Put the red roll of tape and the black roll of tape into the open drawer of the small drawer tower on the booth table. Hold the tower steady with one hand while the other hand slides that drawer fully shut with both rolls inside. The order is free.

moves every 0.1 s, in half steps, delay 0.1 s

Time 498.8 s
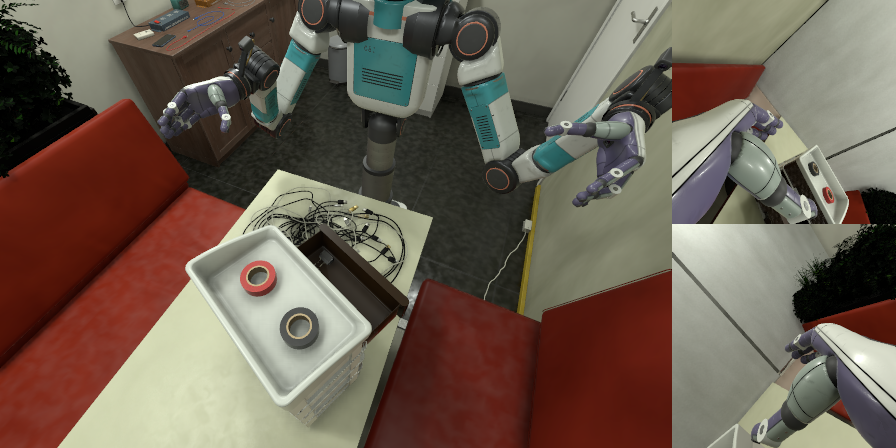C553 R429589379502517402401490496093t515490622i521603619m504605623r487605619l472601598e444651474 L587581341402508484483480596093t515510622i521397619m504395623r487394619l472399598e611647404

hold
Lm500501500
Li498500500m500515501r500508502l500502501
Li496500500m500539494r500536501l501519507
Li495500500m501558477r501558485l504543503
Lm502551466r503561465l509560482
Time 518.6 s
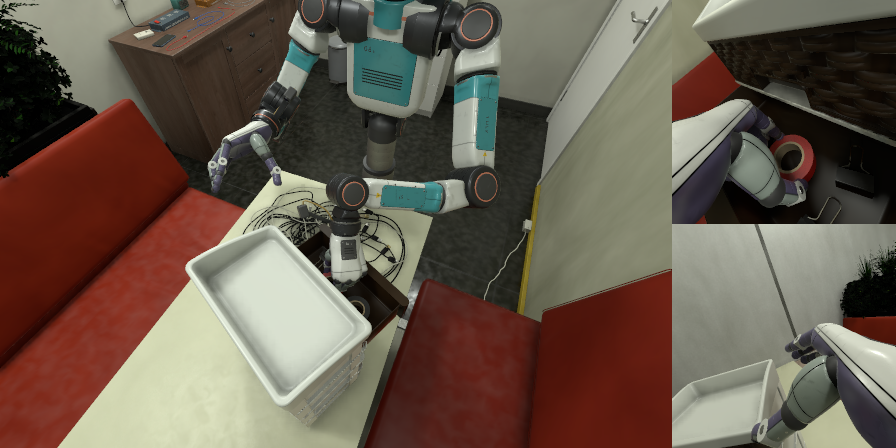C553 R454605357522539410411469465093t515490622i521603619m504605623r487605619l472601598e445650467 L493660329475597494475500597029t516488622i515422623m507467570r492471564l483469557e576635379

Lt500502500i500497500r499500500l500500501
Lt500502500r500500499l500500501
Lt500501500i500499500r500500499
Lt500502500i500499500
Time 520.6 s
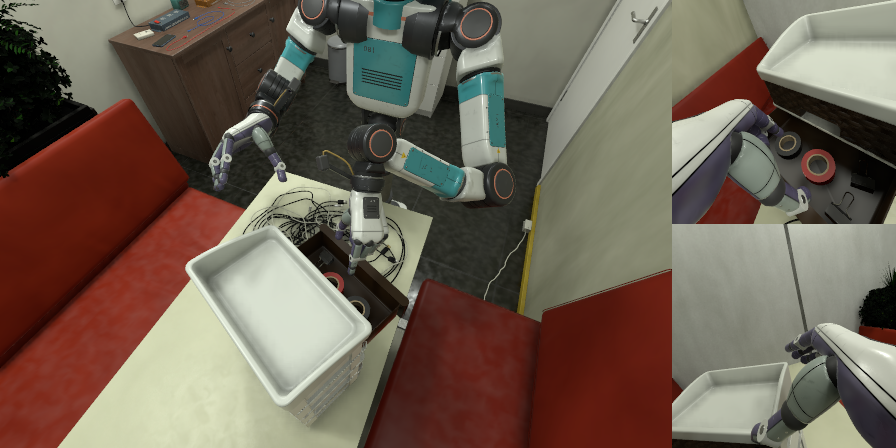C553 R461598351528551418423461450093t515490622i521603619m504605623r487605619l472602598e437641456 L505635338461591488472501596047t515497622i515408622m507463587r492468578l482468570e588633378

R545494461515476522500 L574510550491494536500e614532567
R547510459515478522500 L567518547491494536500e616526575
R550522456517478520500 L551536535489494534500e605520582
R554532452517476520500 L528562512490492532500e583520583
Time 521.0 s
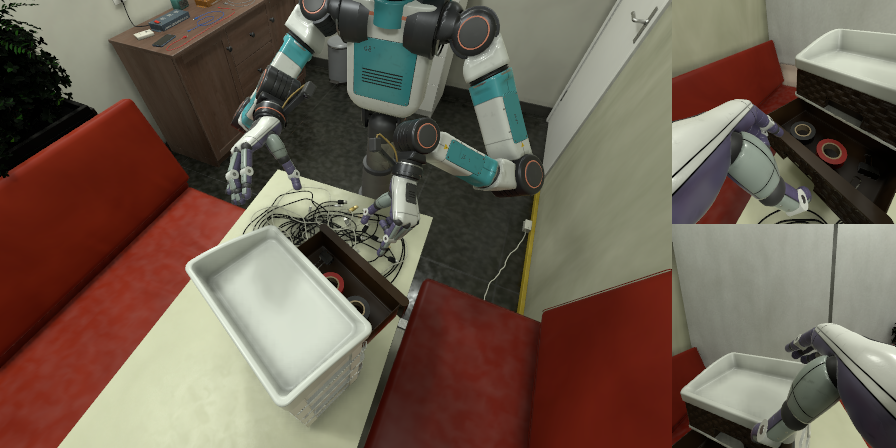C553 R472600343531565431440457433093t515490622i521603619m504605623r487605619l472602598e435633446 L518639348440577479468501595047t515497622i515408622m507463587r492468578l482468570e612639394

R553542448515476520500 L510572499492494527500e555516575
R549556449513478520500 L503562493493496521500e532516558
R538566456510484515500 L501540496496498513500e515512534
R522576469505492507500 L500518500499498506500e504506514
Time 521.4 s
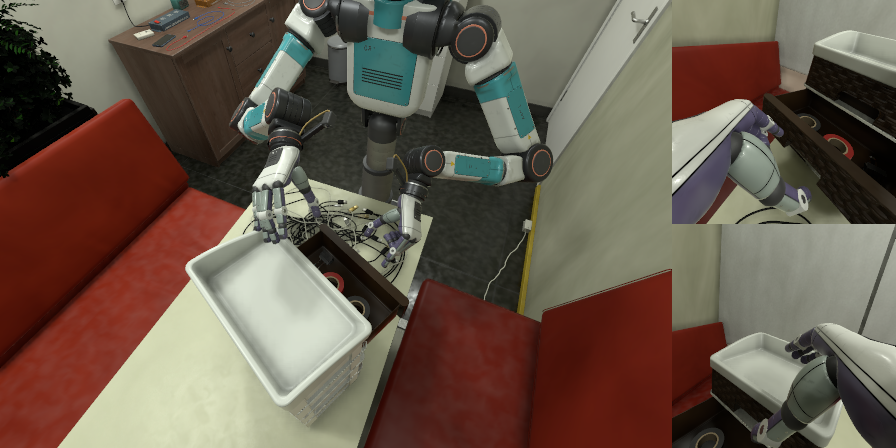C553 R482612332531576443458457420093t515490622i521603619m504605623r487605619l472602598e438630439 L520652346429565473464500593047t515497622i515408622m507463587r492468578l482468570e621643407

R508570483
R501552494500500500500
R502536498
R502526498
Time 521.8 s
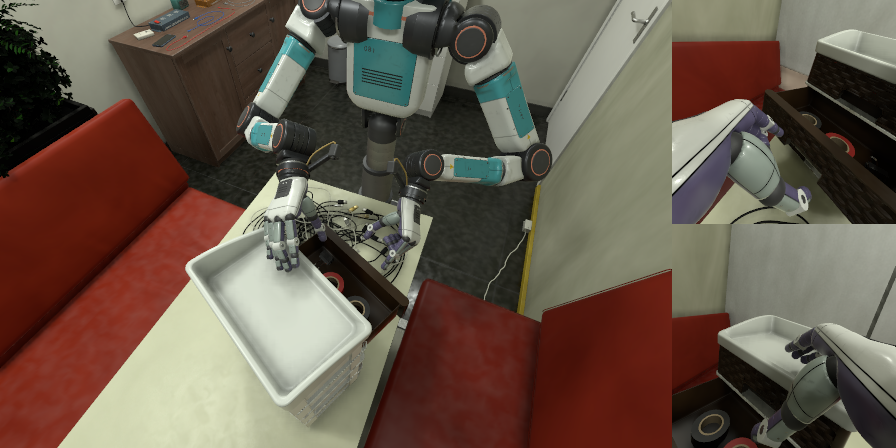C553 R483625329531577444459458419093t515490622i521603619m504605623r487605619l472602598e441634441 L519652347428564472464500593047t515497622i515408622m507463587r492468578l482468570e621643407

R500520500
R498520500
R498516500
hold
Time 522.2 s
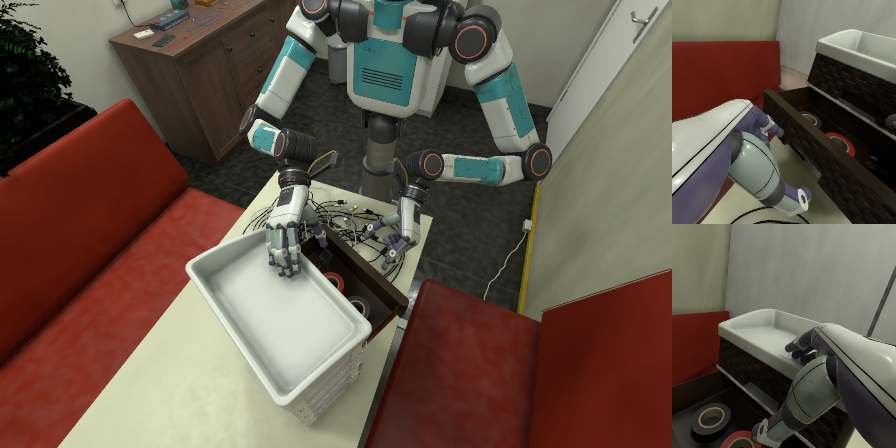C553 R483628329531576443459457420093t515490622i521603619m504605623r489608619l472602598e442636443 L519652347428564473464500593047t515497622i515408622m507463587r492468578l482468570e621643407

hold
Rr498497501
R500506500
Rr497496502 L493500495
L484500486
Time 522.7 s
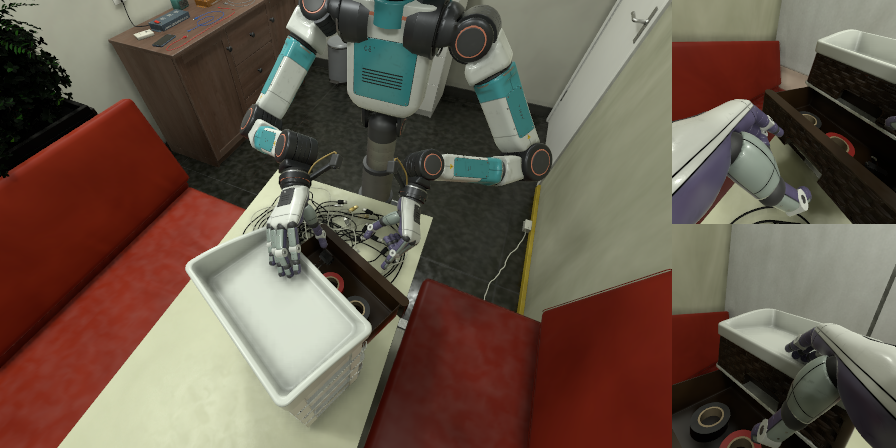C553 R483629329530576443459456420093t515490622i521603619m504605623r489608618l472602598e442636443 L519652347428564472464500593047t515497622i515408622m507463587r492468578l482468570e620643407

Rr497494502 L477500479
L472498476
Rr497494502 L468498472
Rr497494502 L461498465
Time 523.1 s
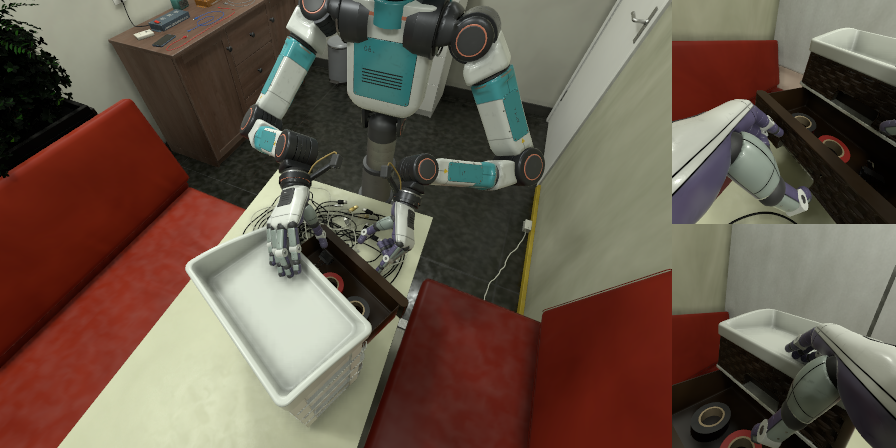C553 R483628329530576443459456420093t515490622i521603619m504605623r488608618l472602598e442636443 L514652342429564473464500593046t515497622i515409622m507463587r492468578l482468570e613645404

L454500460e451506471
R498506498r498492503 L449500457e449502469
L454500460
Rr498492503 L458498463i500498500
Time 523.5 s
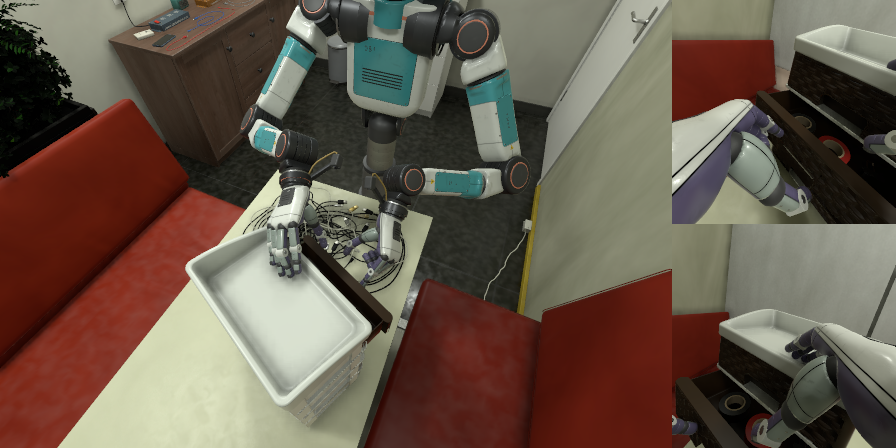C553 R483628329530576443459456420093t515490622i521603619m504605623r487607619l472602598e442636443 L504652333428564473464500593046t515497622i515409622m507463587r492468578l482468570e601646397

L463498469
L470500474
Rr498492503 L479500481
L486500486
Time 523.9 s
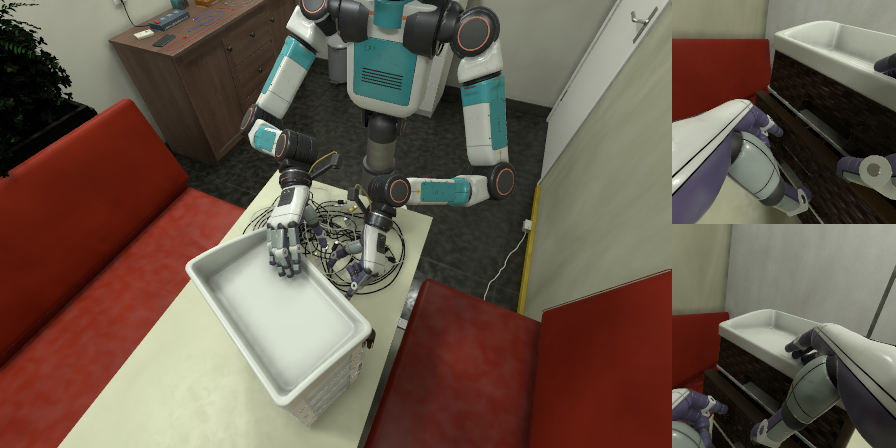C553 R483628329530576443459456420093t515490622i521603619m504605623r488607619l472602598e442636443 L497652327429564473464500593047t515497622i515408622m507463587r492468578l482468570e594647394

Rr498491503 L491500491
Rr498494502 L493500493
L493498493
Rr498493502 L495498495
